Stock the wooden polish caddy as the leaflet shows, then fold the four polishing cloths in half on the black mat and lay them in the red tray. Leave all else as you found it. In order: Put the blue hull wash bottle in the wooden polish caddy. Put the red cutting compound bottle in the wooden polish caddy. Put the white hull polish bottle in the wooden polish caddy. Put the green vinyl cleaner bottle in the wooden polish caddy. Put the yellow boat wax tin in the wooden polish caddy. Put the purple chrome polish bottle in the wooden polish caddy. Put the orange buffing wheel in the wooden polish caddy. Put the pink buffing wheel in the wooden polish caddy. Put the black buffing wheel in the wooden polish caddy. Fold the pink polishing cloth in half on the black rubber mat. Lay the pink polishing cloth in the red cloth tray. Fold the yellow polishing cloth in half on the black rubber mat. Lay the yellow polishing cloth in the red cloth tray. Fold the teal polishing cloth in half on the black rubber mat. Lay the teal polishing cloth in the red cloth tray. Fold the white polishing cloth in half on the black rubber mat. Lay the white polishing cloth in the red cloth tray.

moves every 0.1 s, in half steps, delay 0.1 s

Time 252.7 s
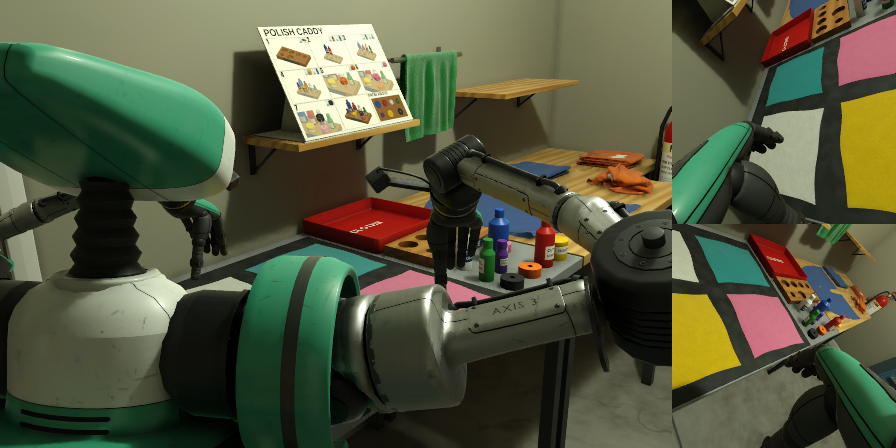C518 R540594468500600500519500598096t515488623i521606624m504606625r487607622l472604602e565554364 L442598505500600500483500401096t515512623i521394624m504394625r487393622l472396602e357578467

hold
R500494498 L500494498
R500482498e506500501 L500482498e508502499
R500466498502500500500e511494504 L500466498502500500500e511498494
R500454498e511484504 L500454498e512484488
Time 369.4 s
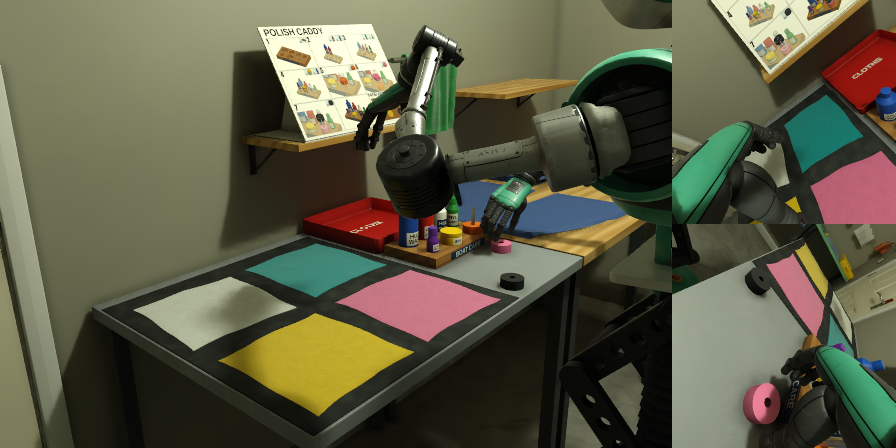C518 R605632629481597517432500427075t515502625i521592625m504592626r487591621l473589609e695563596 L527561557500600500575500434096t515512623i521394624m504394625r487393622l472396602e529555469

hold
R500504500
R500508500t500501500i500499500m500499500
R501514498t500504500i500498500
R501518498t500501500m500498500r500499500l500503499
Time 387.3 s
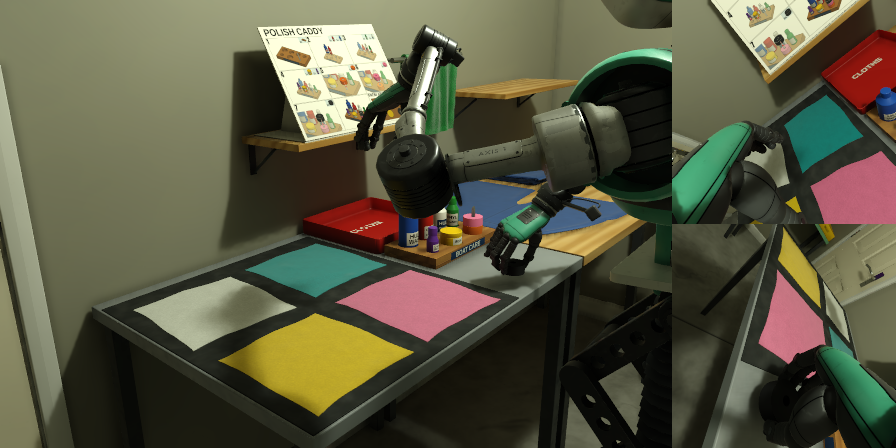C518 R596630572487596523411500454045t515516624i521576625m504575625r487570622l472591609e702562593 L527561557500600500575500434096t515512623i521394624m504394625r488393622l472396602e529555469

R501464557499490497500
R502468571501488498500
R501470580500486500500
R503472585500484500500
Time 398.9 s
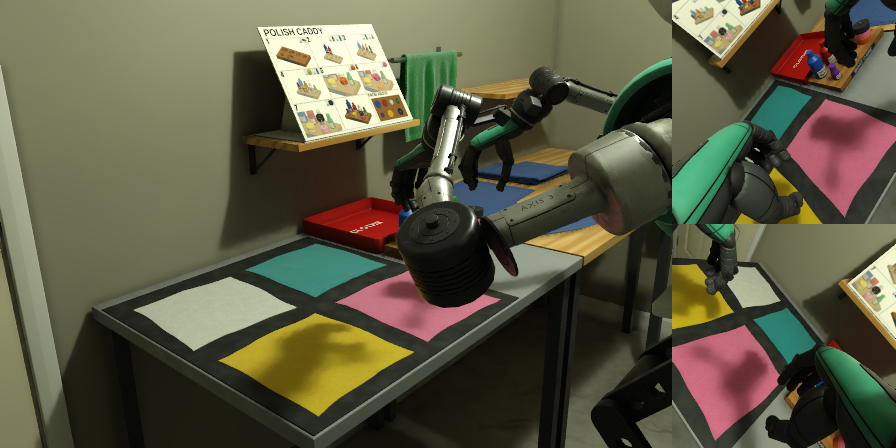C518 R575582556499600499407500537039t515520624i521574625m504574625r488575621l472577609e677556572 L539582518500600500540500408040t515480624i521426625m504426625r488425622l472423609e532566418

R501522498e494542499 L501522498e501536505
R500536500e491560500 L500536500e501554510
R499546502e491566500 L497546501e500560509
R499558502498500499500e493572501 L499556502498500499500e500564504
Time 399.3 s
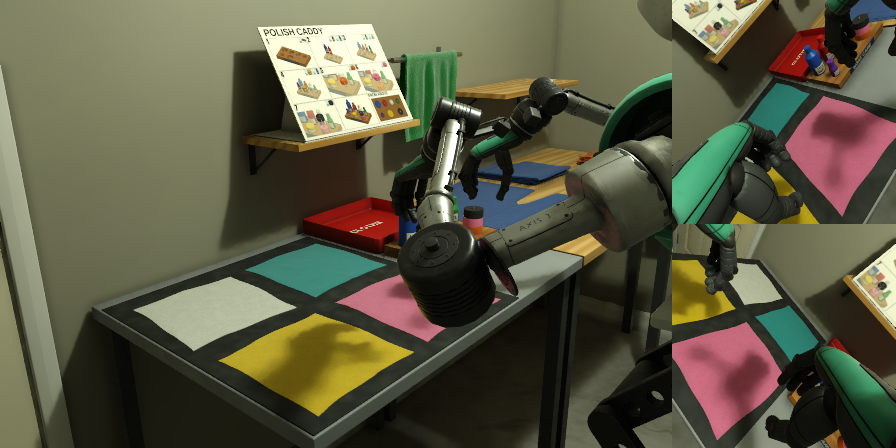C518 R575589556499600499407500537039t515520624i521574625m504574625r488575621l472577609e675568572 L539590517500600500540500409040t515480624i521426625m504426625r488425622l472423609e532576419

R500554500e493568500 L500552500e499562506
R500544500e492560502 L500544500e496556507
R500538500e491556504 L500540500e496552507
R500542500e491554504 L500540500e496552507
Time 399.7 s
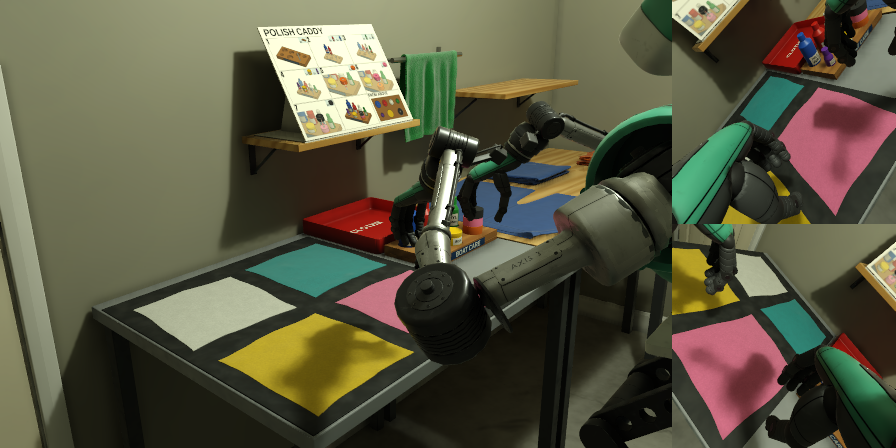C518 R575600556500600499407500537039t515520624i521574625m504574625r488575621l472577609e674582572 L539601517500600500540499409040t515480624i521426625m504426625r488425622l472423609e532589420

R500542500e493554505 L500542500e494552506
R501540498e490556506 L500540500e493552508
R500540500e490558506 L500540500e493554508
R500540500e490558506 L500540500e495556509
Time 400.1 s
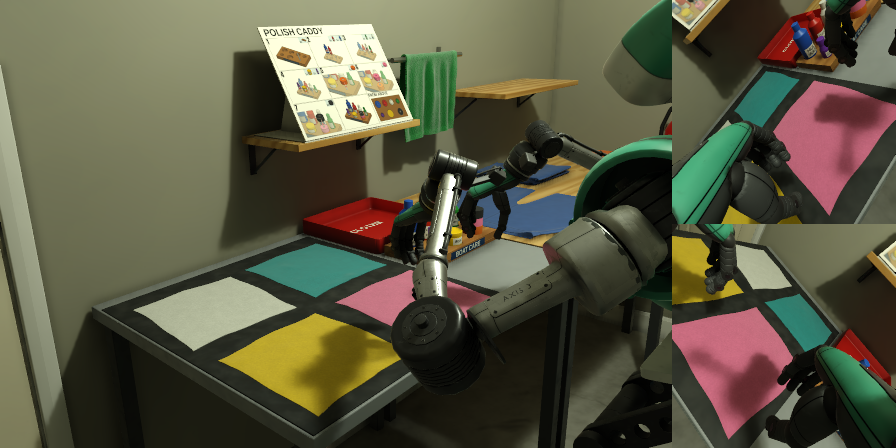C518 R575609556500600499407500537039t515520624i521574625m504574625r488575621l472577609e672594573 L539610518500600500540499408040t515480624i521426625m504426625r488425622l472423609e530600422

R500538500e489556507 L500538500e494554510
R501538498e487556506 L501536498e492554509
R501534498e485558505 L501534498e491554511
R503524499e482556508 L501526498e490552517
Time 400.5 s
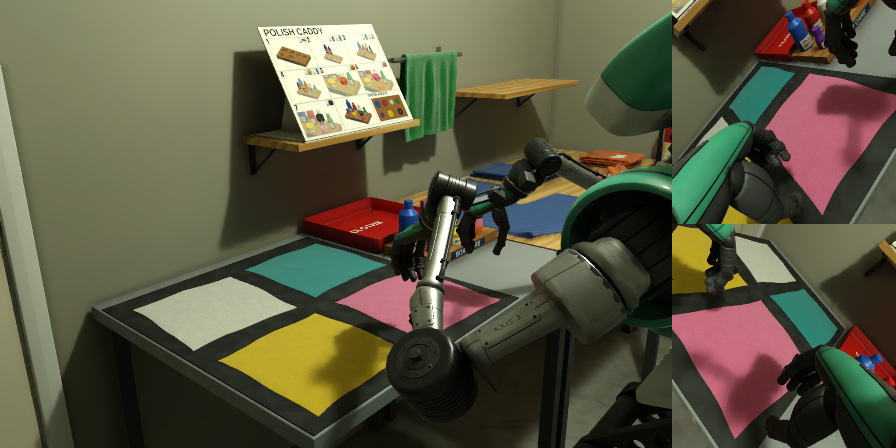C518 R575618556500600499407500537039t515520624i521574625m504574625r488575621l472577609e670606574 L539618517500600499540499409040t515480624i521426625m504426625r488425622l472423609e529612424

R500510500502500501500e483540506 L502510501502500501500e493536517
R500500500e490518501 Le498516508
L501494498
hold
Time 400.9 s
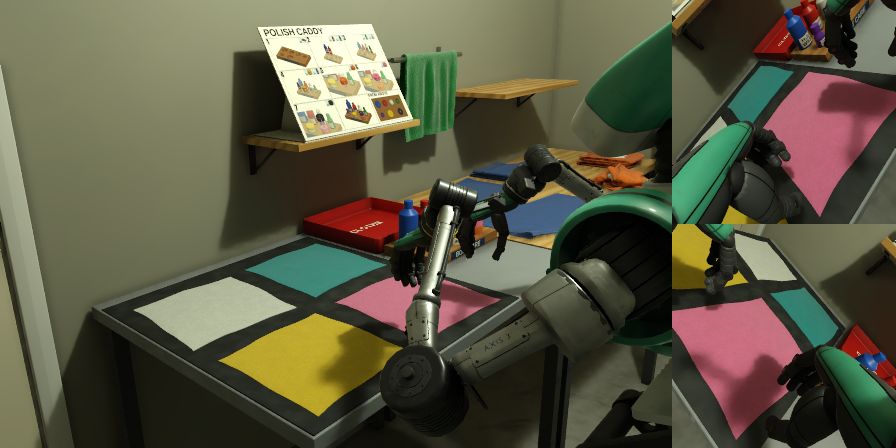C518 R575618556499600499407499537039t515520624i521574625m504574625r488575621l472577609e667611575 L539619518500600501540501408040t515480624i521426625m504426625r488425622l472423609e528617427

R501504498
hold
E507495
L500502500 E528480
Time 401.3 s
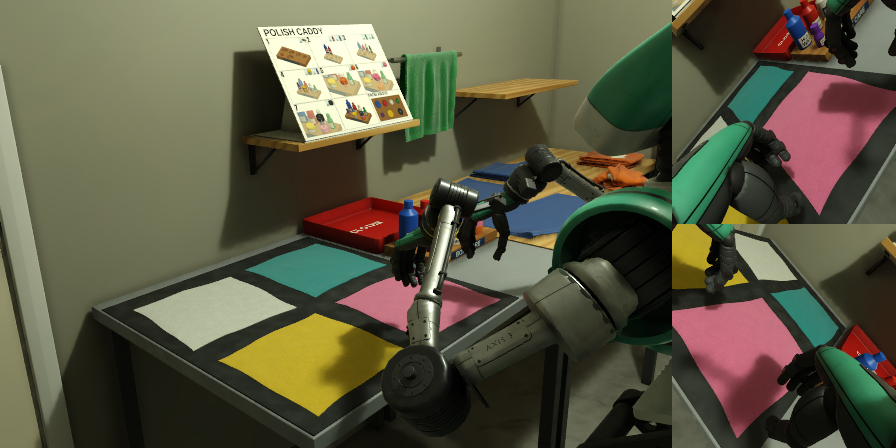C518 R575619556499600499407500537039t515520624i521574625m504574625r488575621l472577609e668611575 L539619517500600500540500409040t515480624i521426625m504426625r488425622l472423609e528617426

E553462
E567451
E560456
hold
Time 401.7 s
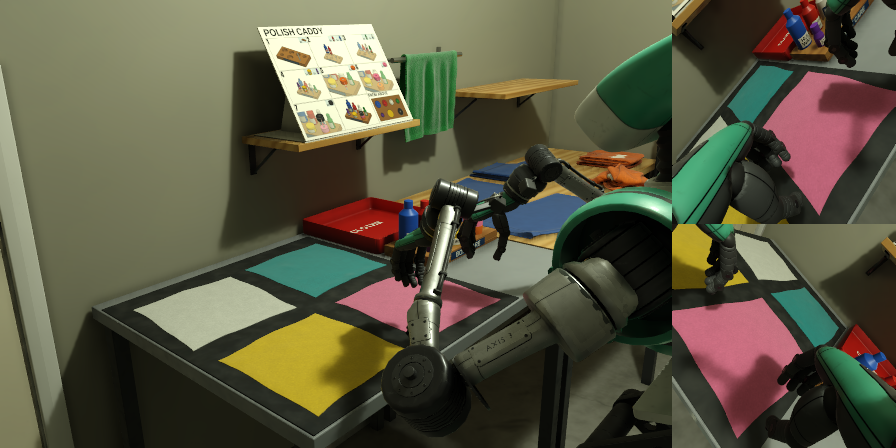C518 R575619556499600499407500537039t515520624i521574625m504574625r488575621l472577609e668611575 L539619517500600500540500409040t515480624i521426625m504426625r488425622l472423609e528617426

hold
hold
hold
hold
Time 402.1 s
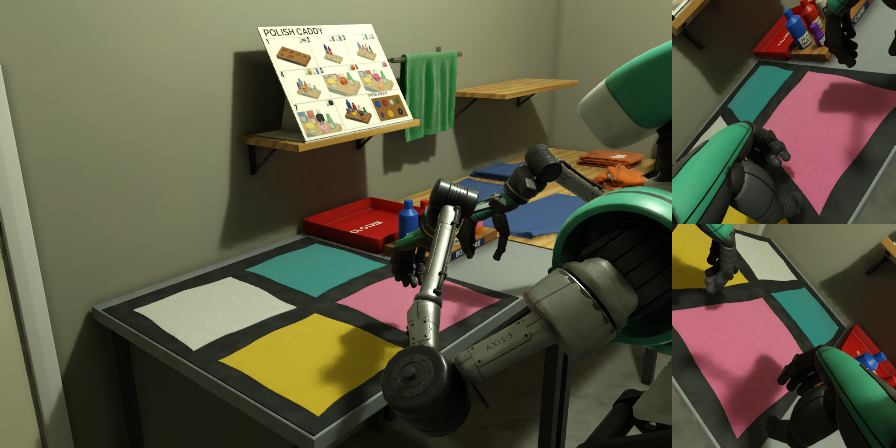C518 R575619556499600499407500537039t515520624i521574625m504574625r488575621l472577609e668611575 L539619517500600500540500409040t515480624i521426625m504426625r488425622l472423609e528617426

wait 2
R500504500 L500504500
R501510499 L500508500
R500516497500502500500 L500516500500502500500
R502522496 L500522500
R502530496501502501500 L499528499
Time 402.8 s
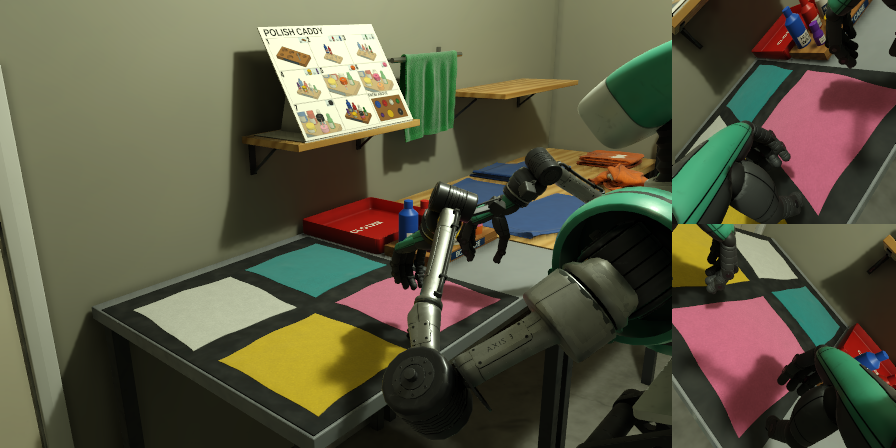C518 R575621555499600499408500538039t515520624i521574625m504574625r488575621l472577609e669612574 L539622517500600500540500408040t515480624i521426625m504426625r488425622l472423609e529618424

R502534496 L499532499501502501500
R500536494500502500500 L500534500
R500536494500504500500 L500534500500502500500
R502536496 L499534499500504500500
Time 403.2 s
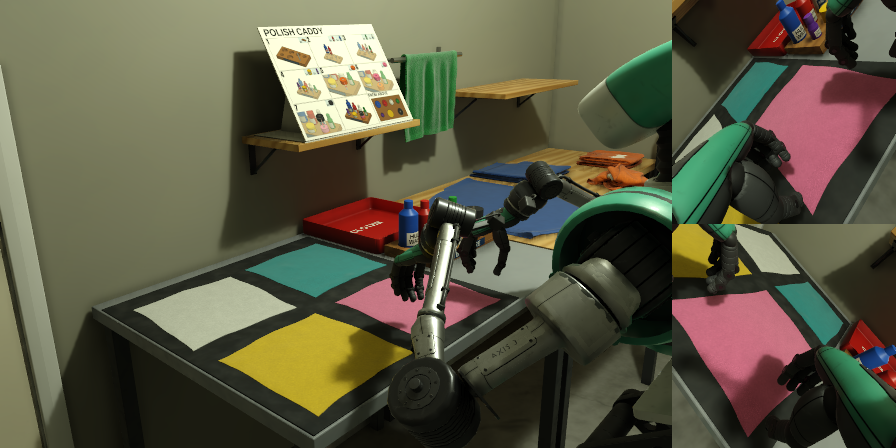C518 R575628555499600500408499539039t515520624i521574625m504574625r488575621l472577609e671614573 L539628517499600501539501408040t515480624i521426625m504426625r488425622l472423609e530619421

R502536496503502500500 L499534499
R502532496503502500500 L499530499
R502526496 L499524499501502501500
R500518497500502500500 L500518500
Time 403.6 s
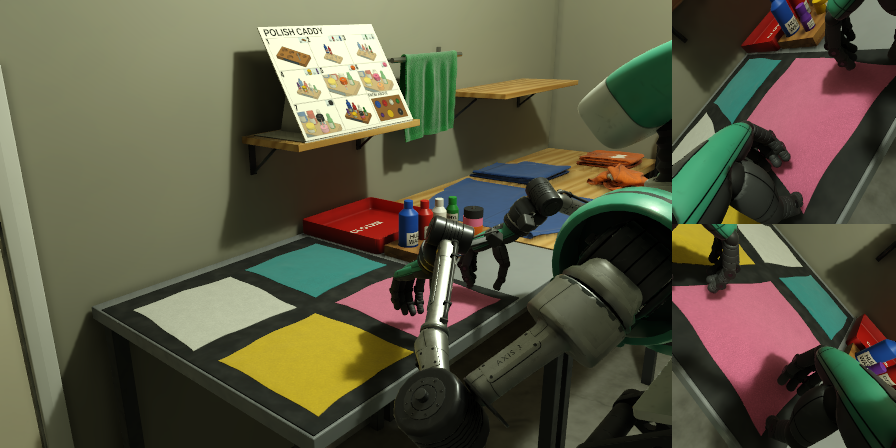C518 R576636554499600501409498541039t515520624i521574625m504574625r488575621l472577609e674617571 L538636517499600501537501407040t515480624i521426625m504426625r488425622l472423609e532621417

R500512497 L501512501
hold
L500500500
hold
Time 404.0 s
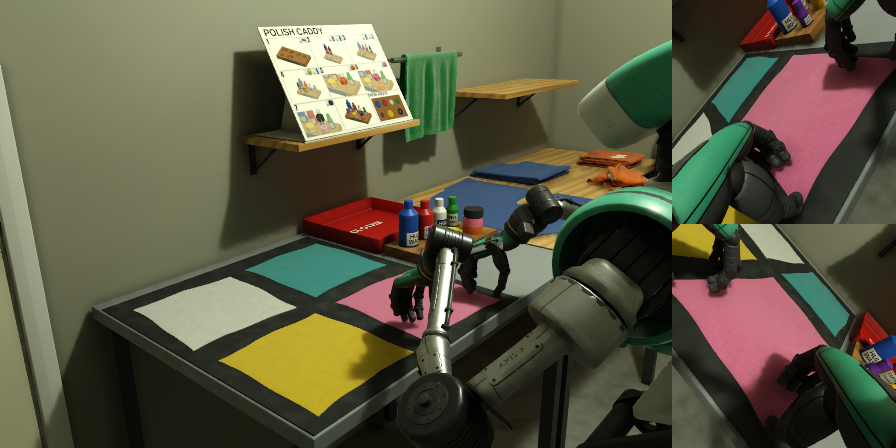C518 R576638553499600501409499542039t515520624i521574625m504574625r488575621l472577609e675618571 L538638517498600501536502407040t515480624i521426625m504426625r488425622l472423609e533621416

hold
R501502501 L500502500
R501504501 L500504500
R500506500 L500506500
R500510500 L501508499
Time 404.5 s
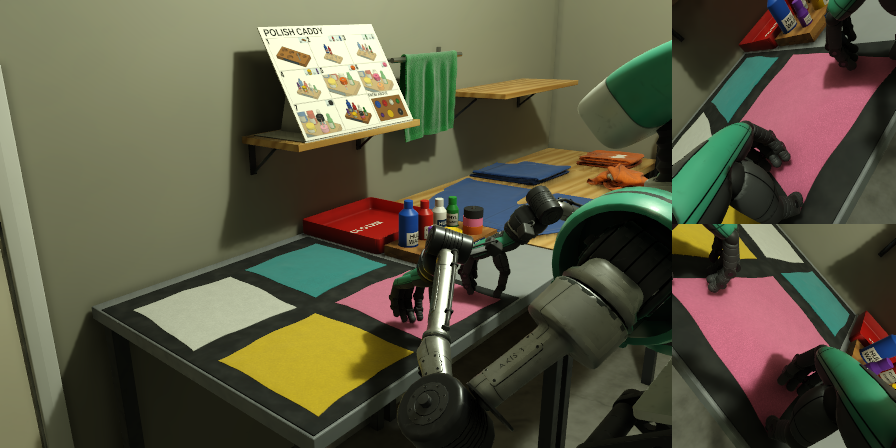C518 R576639553499600501409498542039t515520624i521574625m504574625r488575621l472577609e675618571 L538638517498600501536502407040t515480624i521426625m504426625r488425622l472423609e533622416

R500510500 L501510499
R500510500 L500510500
R500508500 L500508500
L500506500
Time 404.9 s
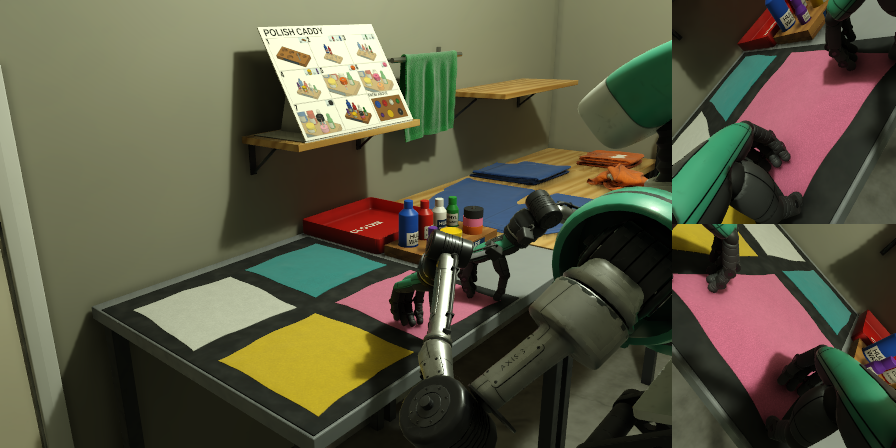C518 R576641553499600501409498542039t515520624i521574625m504574625r488575621l472577609e676618570 L538641517498600501536502407040t515480624i521426625m504426625r488425622l472423609e533622415

R500506500
R500506500t500499501
hold
Lt500501501
Rt500501500i500498500m500498500r500498500l500498500 Lt500499500i500501500m500501500r500502500l500502500
Rt501504500m500499500r500494500l500494500 Lt500496500i500502500r500507500l500507500
Rt500502500m500499500r500498500l500499500 Lt501490498i500505499m500503499
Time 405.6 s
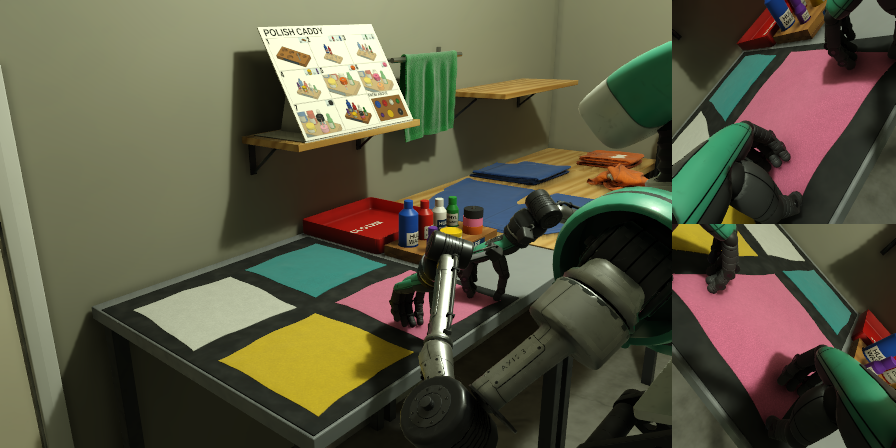C518 R576641553499600501409499542038t515520624i521573625m504573625r488574621l472576609e675618570 L538641517498600501536502407039t515480624i521427625m504427625r488426622l472424609e533622415

Rt501504500i500499500r500495500l500496500 L501502501t500498500i500502500m500502500r500501500l500501500
Rt501510498i500495499m500498499l500497500 Lt500496500i500502500r500502500l500502500
Rt501502500i500499500m500500501r500499500l501498500 Lt501491499i500504500m500503500r500503500l500503500
R499506499t501508499i500497500m500499500r500498500l501498500 Lt501498500i500501500m500501500r500502500l500501500
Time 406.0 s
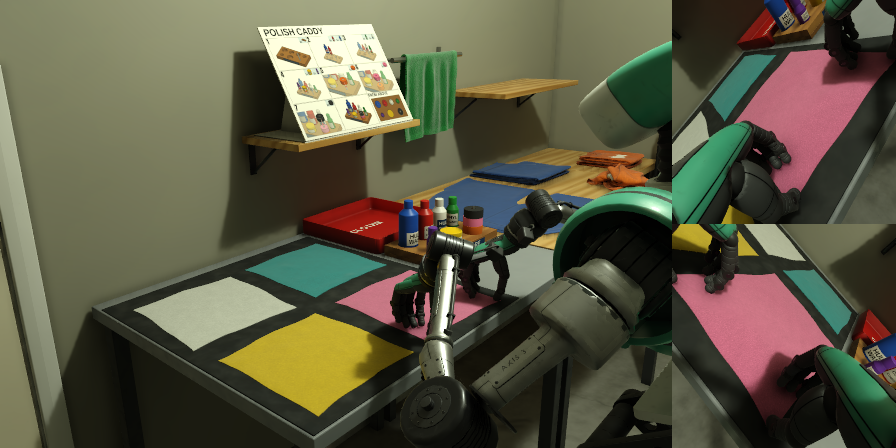C518 R576641553499600501409499542034t515522624i521569625m504572625r488568621l472571609e676618570 L538641517498600501536502407031t514475624i521431625m504429625r488432622l472430609e533622415

R497506500t501500500i500500501r500501500l500501500 Lt501490498i500505499m500503499r500503500l501503500
R497506500t501504500i500499500r500498500l500498500 Lt500504501i500499501m500501501r500498500l501498500
Rt502512498i500495499m500497500r500498500l500497500
Rt502521495i500491497m500495499 Lt500504502i500499501m500501501r500499500l500499500
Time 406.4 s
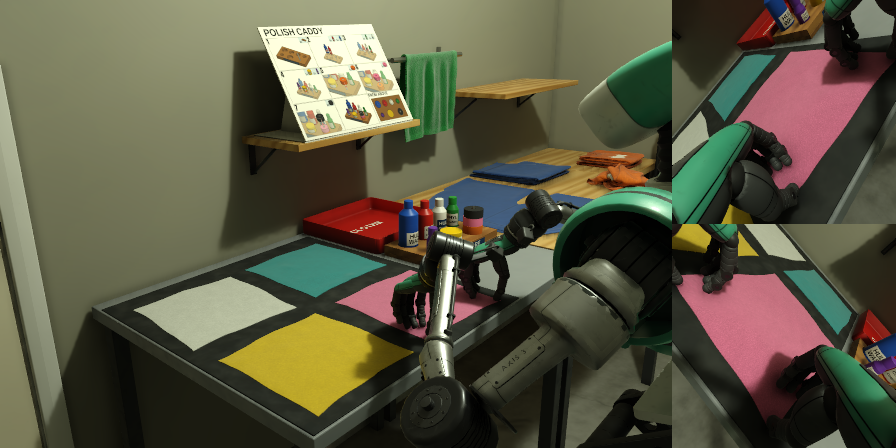C518 R576641553499600501409499542033t514521624i521568625m504571625r488567621l472569609e675618570 L538641517498600501536502407025t515472624i521432626m504432625r488432622l473430609e533622415

Rt503529492i500488497m500493499r500498500 L500502503t500498500i500502500r500505500l500506500
Rt503523493m500494498r500497500l500498500 Lt501493499i500505499m500502499r500506500
R499502499t499490503i500506502m500501501r500501500l500501500 Lt501494499r500506500l500506500
Rt499491504i500503502m500499501r500497500l500496500 Lt500495499i500502499
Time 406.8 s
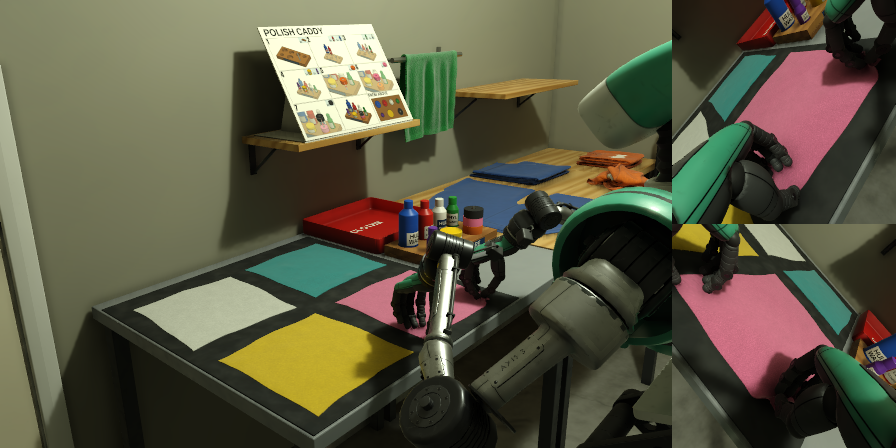C518 R575641553499600501409498542004t516544619i521559623m504566624r488565621l472567609e675619570 L538641517498600501536501407021t515470624i521436625m504433625r488437622l473435609e533622416

Rt500496503i500500501m500498501r500497500 Lt500504500i500497500m500499500r500495500l500495500
Rt500501500i500499500m500499500r500496500
Rm500499500 Lt500502501i500499501m500501501r500497500l500496500
Rt500495501i500502500r500501500l500502500 Li500499500m500499500r500502500l500501500
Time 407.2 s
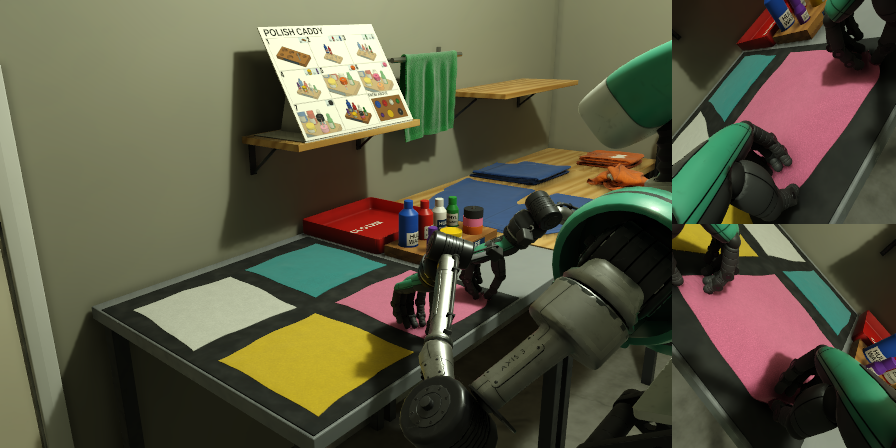C518 R575641553499600502409498542010t516538622i521560624m504566624r488562622l472564609e675618570 L538641518498600501536502407024t515471624i521433625m504433625r488433622l473431609e533622416

Rt499492502i500504501m500500501r500504500l500504500 Lt500495500i500502500m500501500r500505500l500504500
Rt499491502i500505501l500504500 Lt501490498i500506499m500503499r500505500l500505500
Rt500495502i500503501m500501501r500499500l500499500 Lt501486496i500508498m500504499
Rt500501500i500499500m500499500r500496500l500496500 L501502501t501487496m500504499r500502500l500503500
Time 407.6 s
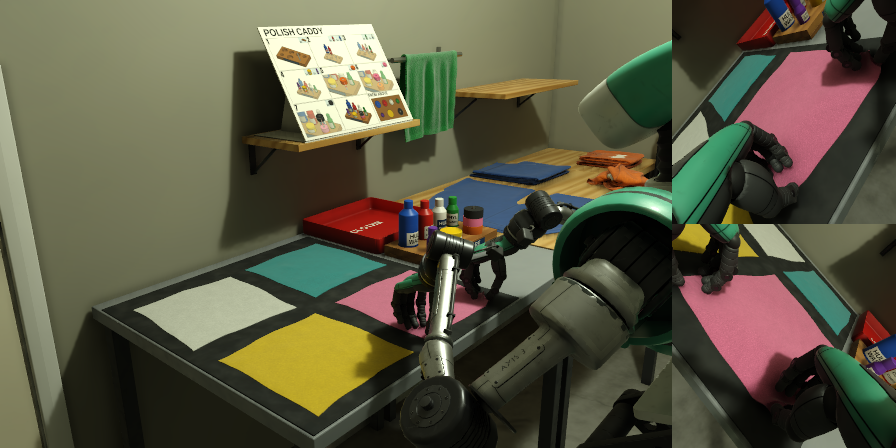C518 R575641553499600502409498542017t515533623i521565625m504566625r488565622l472567609e675618570 L538641517498600501536502407012t516464623i521439624m504436625r488438622l473436609e533622416

Rt501506499i500496499 Lt500504501i500497501m500499501r500499500l500499500
R499504499i500495499m500498499 Lt500505501i500498501m500499500r500501500l500502500
R499504499t501508498i500496499 Lt500500501i500501500m499500500r500502500
Rt501511497i500494499m500496499r500499500l500499500 Lt500493498i500504499m500502499
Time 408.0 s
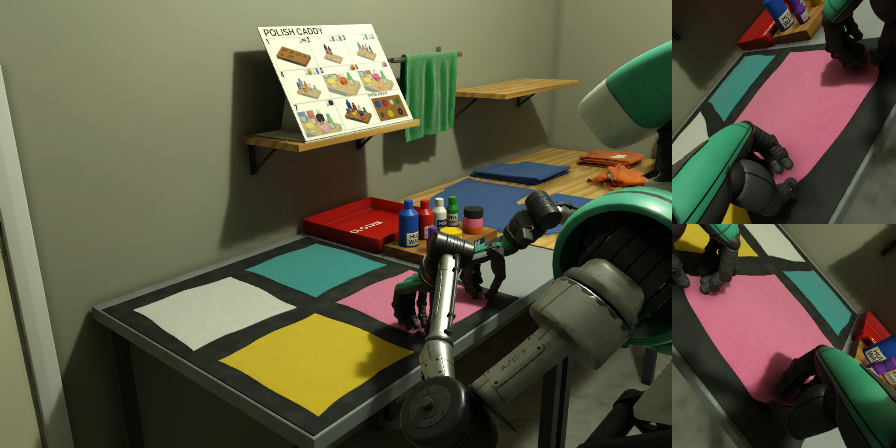C518 R575641553499600501409498542010t515537623i521560624m504565624r488561621l472563609e675619570 L539641518498600501536502407011t516464623i521439624m504436624r488439622l472438610e533623416

Rt501514495i500494498m500495499 Lt501490497i500505499
R500502497t502516493i499491497m500493498r500498500l500498500 L501500501t502483493i500509497m500505498r500501500l500501500
R500502497t502515493i499490497m501493498r500498500l500498500 Lt502483493i500509497m500505499
R500502497 L503500503i500508497m500505499r500501500l500502500
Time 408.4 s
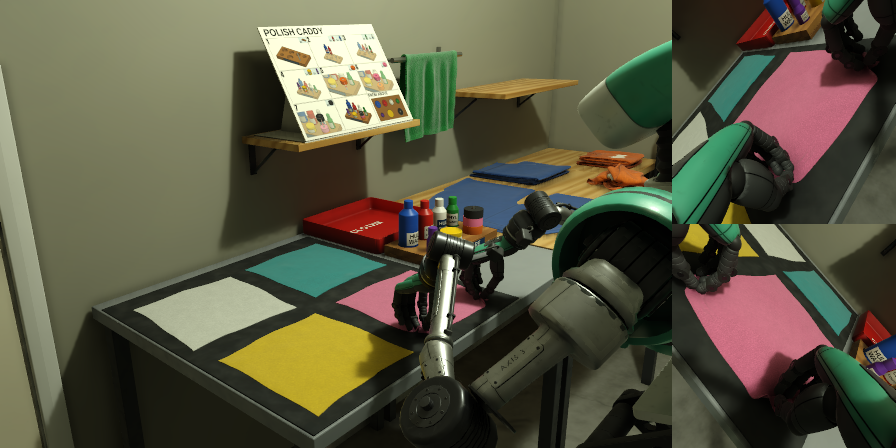C518 R575641553499600502409498542000t516545620i520558624m504561624r488559622l472561609e675619570 L539641518498600501536502407000t516451619i521444623m504440623r488441622l472439609e533623416

R499502499t502515493i500489496m500495499r500498500l500498500 Li499509497r500502500
R499502499i500488496m500495499 Lt502489495i499511496m500504499r500503500l500502500
Rt502516493r500498500l500498500 Lm500504499l500502500
Rm500494498r500498500 Lt502488494
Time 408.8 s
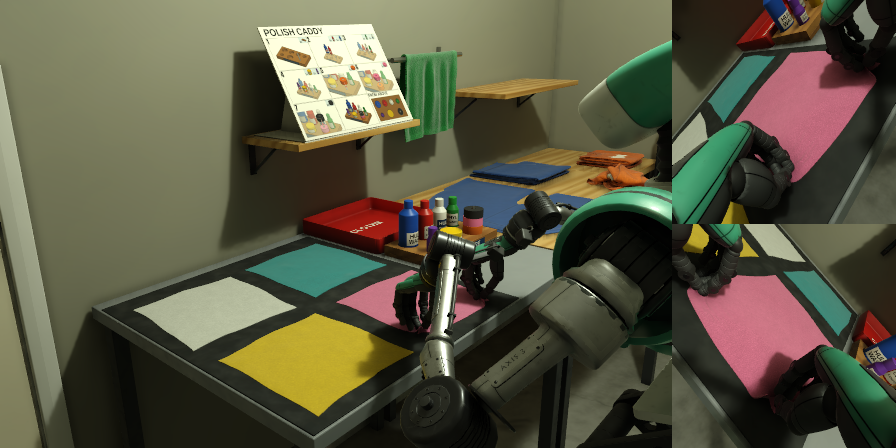C518 R575641553499600502409498542000t516545621i521558625m504560624r488557622l472559609e675619570 L539641518498600501536502407000t516450619i521443624m504442623r488444622l472442609e534623416

Rt502517492i500488495l500498500 Li499512496m500505499r500501500l500502500
Ri500487495
Rt502518492r500499500 Lr500501500
Rt503513494i499489496m500497499r500499500 Lt503487494i499513495m501505498r500502500l500501500
Rl501499500 Ll500501500
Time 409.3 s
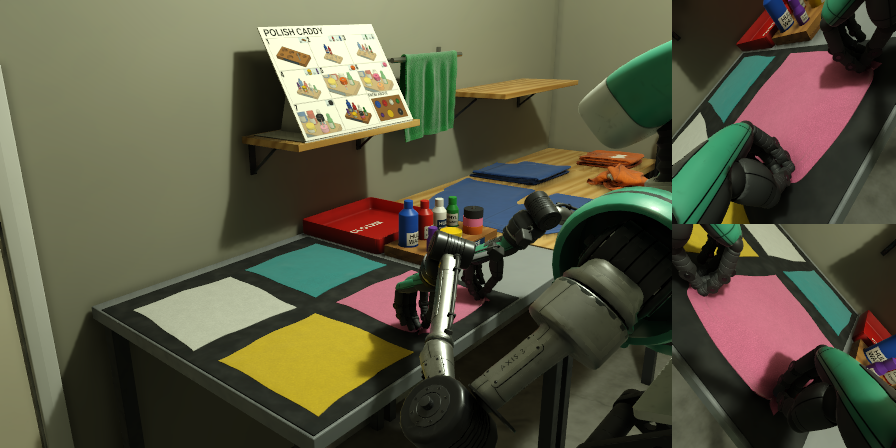C518 R575641553499600501409498542000t515550619i522556624m504557623r488555622l472557609e675619570 L539641518498600501536502407000t515450619i522444625m504443624r488445622l472443609e534623416

R499498499t503513494i498488496m501496499r500499500 L500498500
R497494500r500499500 L500494500l500501500
R496486501i499487495r500498500l500499500 L499486501m500505498
R497480503t503514493m500496499l500498500 L497480503t502487494r500501500
R497476503 L496476504l500501500
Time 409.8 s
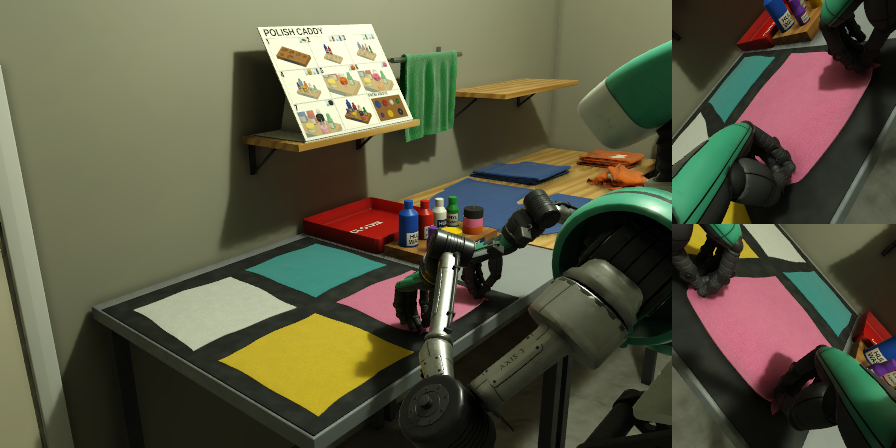C518 R574639553499600501409498542000t515550620i521556625m505556624r488554622l473556609e673618570 L539639518498600501536502407000t515449619i522444625m504446623r488447622l472445609e533622418

R496476504t503514493i499486494m500495498r500499500 L494476505t503487493i498514495
R494474508 L494476508t503486493m500504499
R493474510 L491476511
R490474512 L488476511i498515494r500501500l500501500
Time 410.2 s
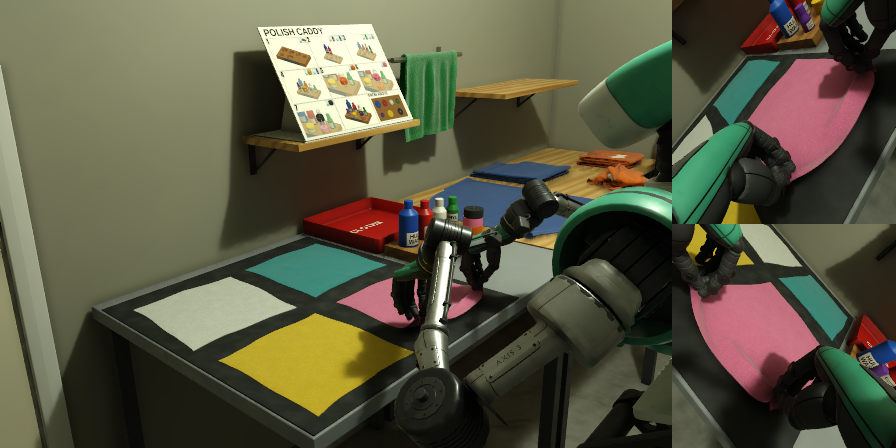C518 R573634554499600501409499542000t515551620i522555625m504555624r488552622l473554609e670617571 L538634520499600501536502407000t515449620i522444625m504446623r488447622l472445609e531621421

R485476514 L487474512t503485492
R487476512 L487476515m501504498r500502500
R490478512 L490480512
R493484510 L491486508
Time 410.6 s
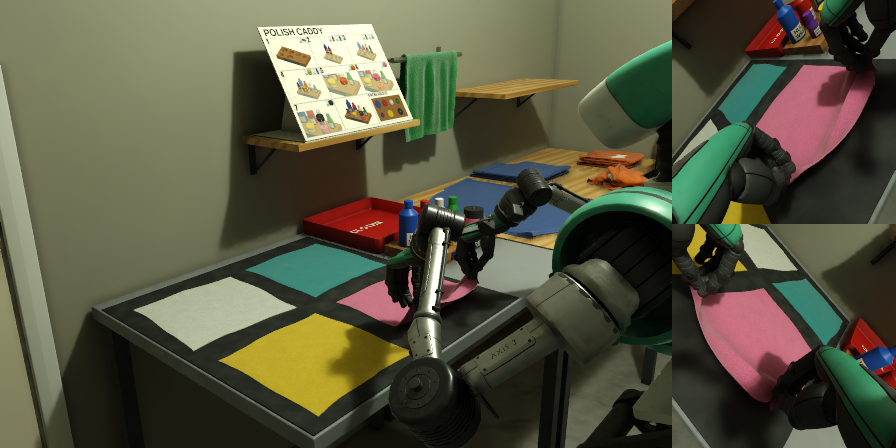C518 R571630557499600501409499542000t515551620i522555625m504555624r488552622l473554609e667616572 L535629522499600501536502407000t515449620i522445625m504446624r488448622l472446609e530620425

R496492504 L494490505
R499496501
hold
hold
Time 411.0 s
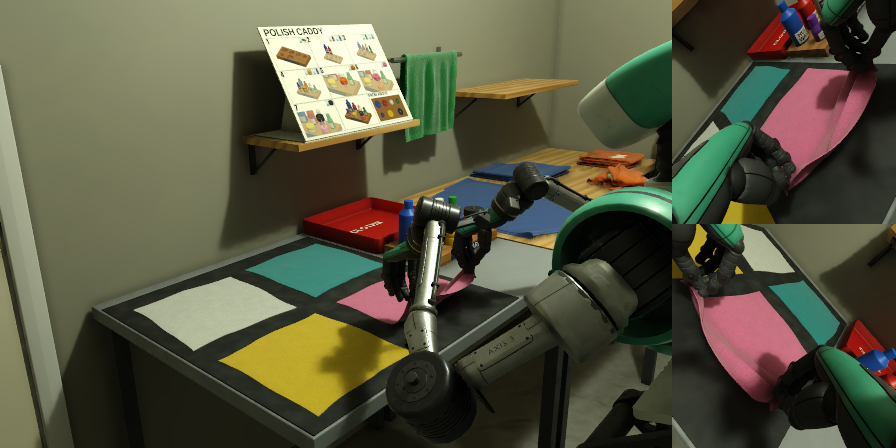C518 R570627558499600501409499542000t515551620i522555625m504555624r488552622l473554609e666615573 L534627524499600501536502407000t515449620i522445625m505446623r488449622l472446609e530619427

R500500500
R498498504 L496496501
R494494508 L493494504
R491488517 L486488508
R488484522 L478484512
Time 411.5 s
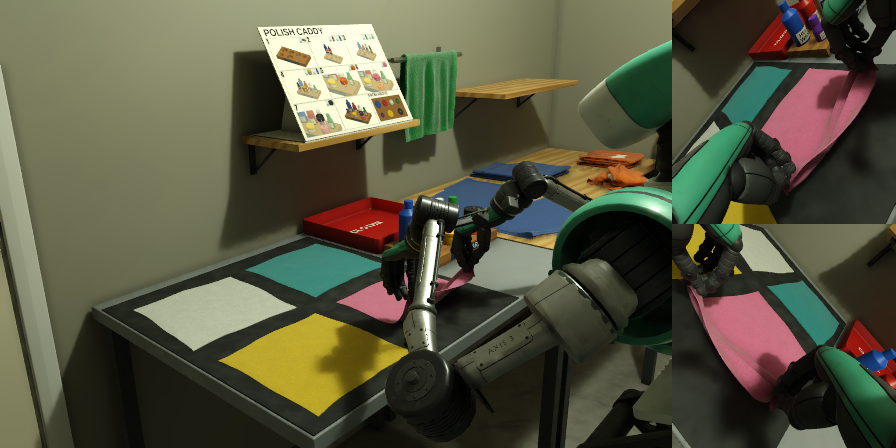C518 R569626559499600501409499542000t515551620i522555625m504555624r488552622l473554609e665615573 L533627524499600501536502407000t515449620i522445625m505446623r488449622l472446609e529619428

R485480528 L471480516
R483478532 L468478519
R482478536i498487495 L467478520
R480480535 L468482522
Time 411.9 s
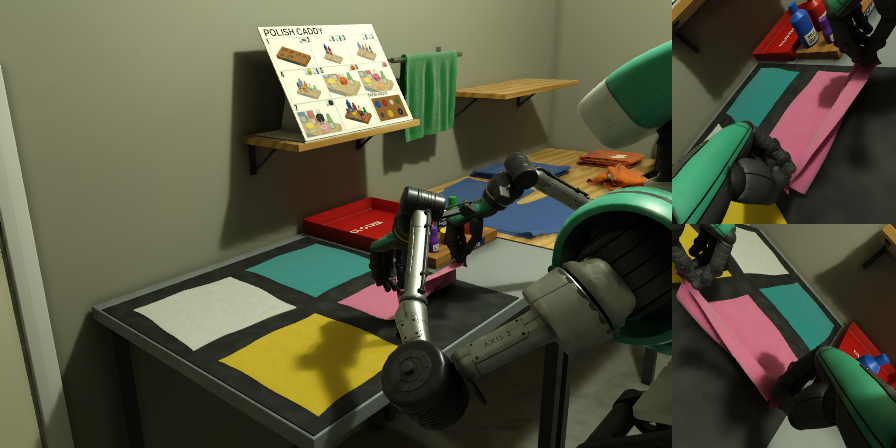C518 R566623565499600501409499542000t515551620i522555625m504555624r488552622l473554609e662613574 L527623527499600501536501407000t515449620i522445625m505446623r488449622l472446609e528617431

R478488535t504514493r500499500 L468488524
R476496533l500499500 L469494526
R472502532t501492505i499496500m500498502r500495500l500495500 L469502529
R469506532r500499500l500499500 L469508532
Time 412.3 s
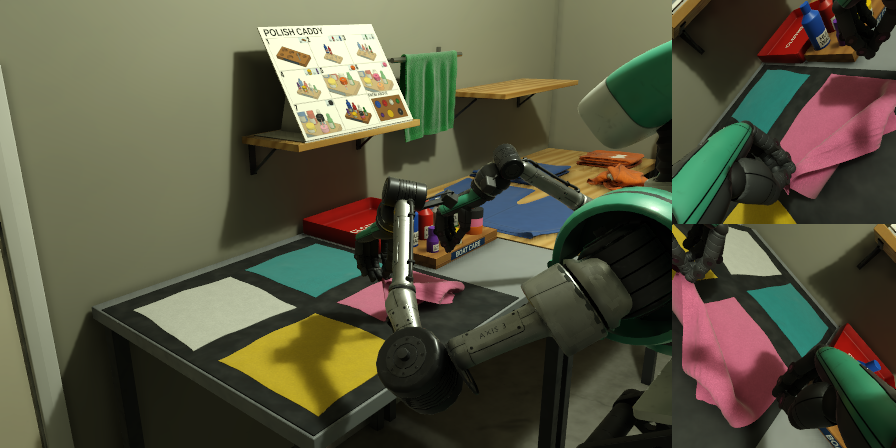C518 R560620573499600501409499542000t514551620i522555625m504555624r488552622l473554609e657611575 L520620533499600501536501407000t515449620i522445625m505446623r488449622l472446609e527614437

R471510533i499495500m500497501 L469510532
R472512532t501501500i499494498m500498499 L471512530
R475514529t501501500 L475512529
R484508515 L485508516
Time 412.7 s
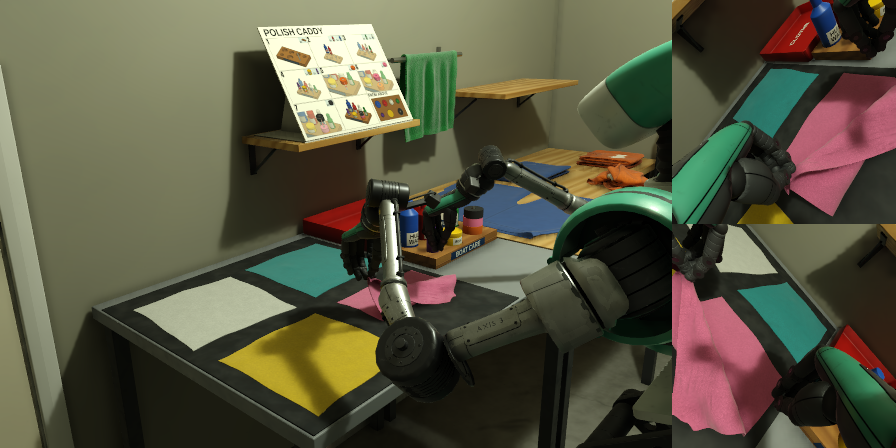C518 R555622579499600501409499542000t514546624i521554626m504553626r488550622l473553609e654611574 L514622539499600501536501407000t515449620i522445625m505446623r488449622l472446609e527614441

Re501496504
Ri500496499
Rt501501499
hold
